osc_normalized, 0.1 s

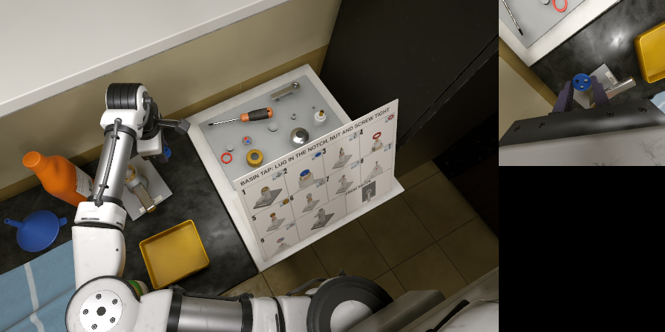R 749 142 148, -1 -2 -100, -94 33 0, 33. Base. Camera 339 104 871, 34 -17 -92, -48 -88 -1

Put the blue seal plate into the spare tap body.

[0.033, 0.147, 0.005, -0.003, 0.003, -0.063, 0.58, 0.000, 0.000, 0.000]
